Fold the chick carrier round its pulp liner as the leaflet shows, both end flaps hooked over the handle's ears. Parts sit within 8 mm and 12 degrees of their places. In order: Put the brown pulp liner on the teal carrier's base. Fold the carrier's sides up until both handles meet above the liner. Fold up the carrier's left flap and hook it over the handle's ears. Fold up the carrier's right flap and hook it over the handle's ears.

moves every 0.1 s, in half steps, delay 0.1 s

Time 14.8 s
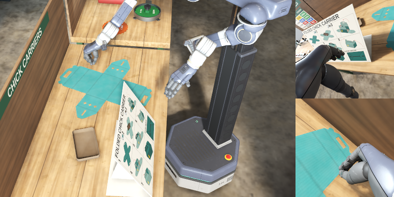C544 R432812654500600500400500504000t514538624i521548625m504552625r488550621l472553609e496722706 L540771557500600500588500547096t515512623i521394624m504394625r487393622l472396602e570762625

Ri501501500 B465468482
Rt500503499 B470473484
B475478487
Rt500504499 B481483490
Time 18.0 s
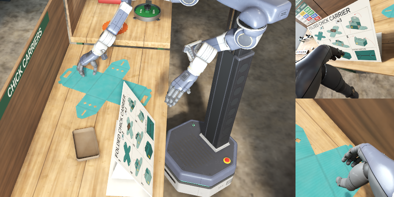C544 R428812621500600500402500482041t515519624i521575626m504575625r488575621l473577609e488722692 L540771537500600500585500553096t515512623i521394624m504394625r487393622l472396602e567762615

B551545531
B550544531
B549543530
B546540529
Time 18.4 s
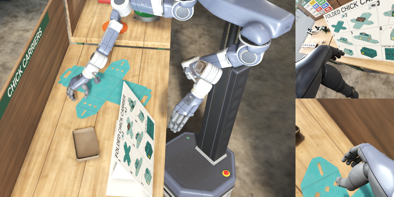C544 R422812575500600500404500473041t515519624i521575626m504575625r488575621l473577609e475722651 L541771502500600500579500561096t515512623i521394624m504394625r487393622l472396602e561762582

B543537526
B538533523
B533528520
B527523517
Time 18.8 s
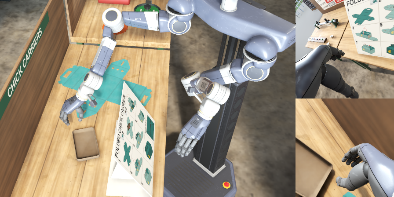C544 R420812538500600500406500465041t515519624i521575626m504575625r488575621l473577609e467722616 L545771475500600500574500567096t515512623i521394624m504394625r487393622l472396602e558762554

B521518513
B514512509
B507506504
hold
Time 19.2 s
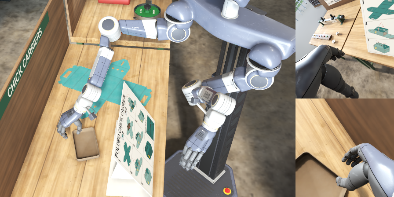C544 R421812521500600500408500462041t515519624i521575626m504575625r488575621l473577609e464722598 L548771462500600500572500570096t515512623i521394624m504394625r487393622l472396602e558762540

hold
hold
hold
hold
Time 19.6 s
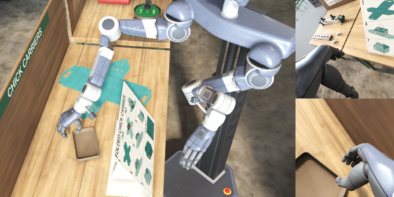C544 R421812522500600500407500462041t515519624i521575626m504575625r488575621l473577609e464722598 L548771463500600500572500570096t515512623i521394624m504394625r487393622l472396602e558762540

hold
hold
hold
hold
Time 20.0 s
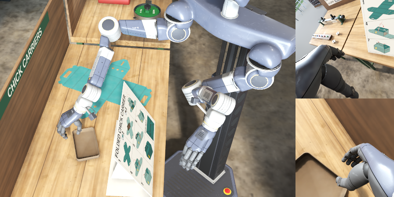C544 R421812521500600500408500462041t515519624i521575626m504575625r488575621l473577609e464722598 L548771463500600500572500570096t515512623i521394624m504394625r487393622l472396602e558762540

R504504498t500501500i500498500m500499500l500499500
R512520487t500505500i500494500m500495500r500496500l500494500
R520536475500498500500i500494500
R517542478t500505500i500494500m500495500r500496500l500495500
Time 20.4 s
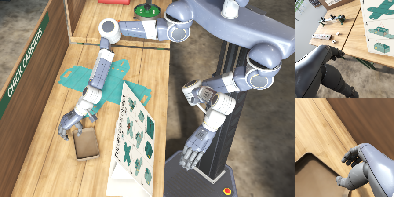C544 R422815519500600500408500462036t515521624i521572626m504572625r488573621l473574609e464724596 L548771463500600500572500570096t515512623i521394624m504394625r487393622l472396602e558762540

R508540488t500504500i500494500m500495500r500496500l500495500
R505534496t500504500i500494500m500495500r500496500l500495500e504520483
R502528499t500504500i500493500m500495500r500496500l500495500
R502516499t500504500i500493500m500495500r500496500l500495500
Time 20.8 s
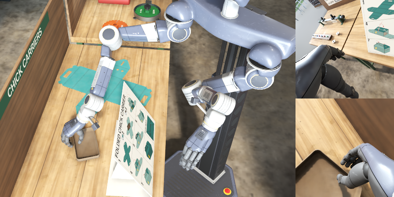C544 R424823516500600500408500461024t515526624i521564626m504566625r488568621l472567609e465730592 L547771463500600500572500570096t515512623i521394624m504394625r487393622l472396602e558762540

Rt500504500i500493500m500495500r500496500l500495500
R503500501t500504500i500493499m500495500r500496500l500495500
Rt500504500i500493499m500495500r500496500l500495500
Rt500505500i500494500m500495500r500496500l500495500
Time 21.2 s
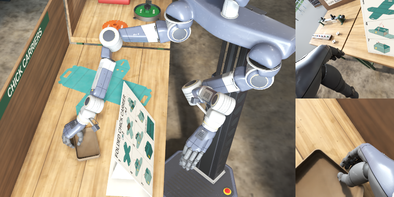C544 R424825516500600500408500461012t515531624i521556626m504560625r488564621l472561609e465731591 L548771463500600500572500570096t515512623i521394624m504394625r487393622l472396602e558762540

Rt499505500i500496500m500495500r500496500l500495500
Rt499505500i500497500m500495500r500496500l500495500
Rt500505500m500495500r500496500l500495500
Rt500503499i500497499m500500499r500491500l500493500
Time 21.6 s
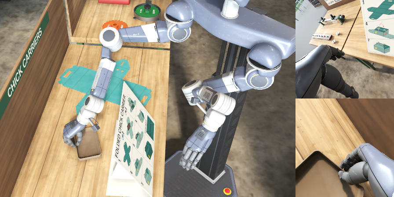C544 R424825516500600500408500461003t515535625i521552626m504554625r488559621l472555609e465731591 L548771463500600500572500570096t515512623i521394624m504394625r487393622l472396602e558762540

Rt501507498i499494498m500500499r500489500
R502498499t501511496i499491497m500500499
R503490501t501512495m500498499r500496499l501499500
R503478501t501514495i499490496m500497499
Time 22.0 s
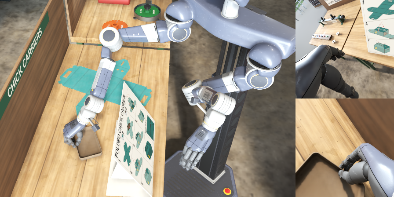C544 R424824516500600500408500461000t515537624i521551626m504553624r487549622l472549609e465731591 L547771463500600500572500570096t515512623i521394624m504394625r487393622l472396602e558762540

R502472504
R501470508
R504466520
R504466531t502513496e496470532
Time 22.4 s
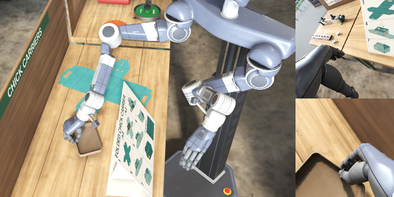C544 R424818518500600500408500461000t515537624i521550626m504551624r487549621l473549609e465728594 L548771463500600500572500570096t515512623i521394624m504394625r487393622l472396602e558762540

R503480523e498476520
R501492508
hold
R502500499
